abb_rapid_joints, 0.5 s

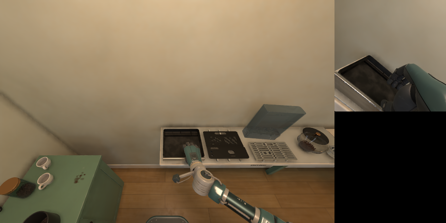R joints -3 43 -47 118 -34 -49 73, 433 -108 936, 43 4 -90, 90 11 43, 37, tips 15 21 124, 21 73 125, 4 73 125, -12 74 122, -28 76 109. Torso joints 885. Base. Head 0 47. Camera 131 -4 1607, 68 0 -73, 0 -100 0
MoveAbsJ [-2.8,42.9,-47.0,118.0,-33.6,-48.8,73.1], vmax, fine, tool0;
g_MoveTo 37.3;
Set_thumb [15.1,20.8,124.4];
Set_index [21.0,72.9,124.9];
Set_middle [4.0,73.1,125.1];
Set_ring [-12.4,74.1,121.8];
Set_little [-27.6,75.9,109.2];
Set_torso [885.4];
Set_base [0.0,0.0,0.0];
Set_head [0.1,47.0];

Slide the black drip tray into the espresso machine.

MoveAbsJ [-5.0,38.4,-46.9,107.4,-42.8,-41.1,80.1], vmax, fine, tool0;
g_MoveTo 37.6;
Set_thumb [14.5,20.2,124.0];
Set_middle [4.1,73.3,125.1];
Set_ring [-12.5,73.9,121.7];
Set_little [-27.5,75.8,109.2];
Set_base [0.0,-0.1,0.0];
